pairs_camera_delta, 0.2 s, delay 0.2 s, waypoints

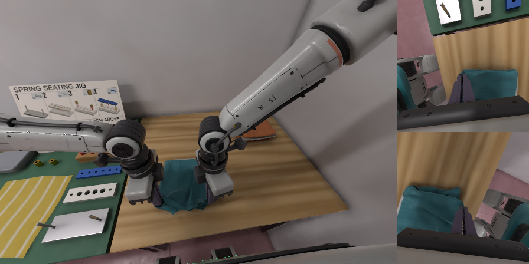R 40 211 425, 3 80 60, 33 56 -76, 3. L -130 216 421, 4 78 62, -13 -61 78, 4. Base. Head -7 46. Camera 1282, 0 -70 -72

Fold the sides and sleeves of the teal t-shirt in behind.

R: position x=+4 y=-52 z=-13 rotation rx=-0.6 ry=+0.1 rz=-0.1 grip=+1 | L: position x=-1 y=-50 z=-16 rotation rx=+0.5 ry=+0.0 rz=+0.1 grip=+1
